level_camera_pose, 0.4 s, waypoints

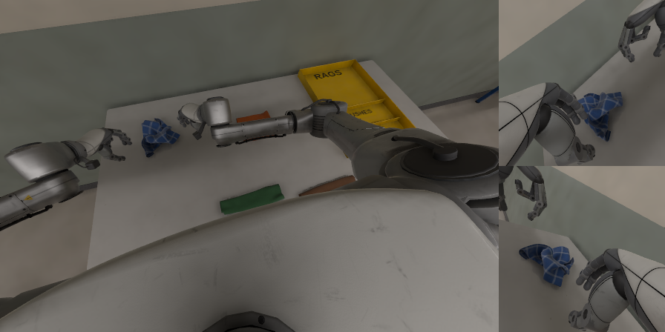R -236 545 437, -23 96 12, -78 -26 57, 44, tips 14 21 134, 26 81 135, 7 81 135, -11 44 71. L -461 525 320, 4 98 17, -2 17 -98, 44, tips 14 -21 134, 25 -81 135, 7 -81 136, -11 -43 71. Base. Camera 1461, 0 90 44, 100 0 0
R441636359477596512422474557044t500500500i500500500m500500500r500500500 L385631330504598517498517402044t500500500i500500500m500500500r500500500 B500500500

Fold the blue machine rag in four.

R440636359477597512422474557044t500499500 L384632329504598517498517402043i500500501 B500562500
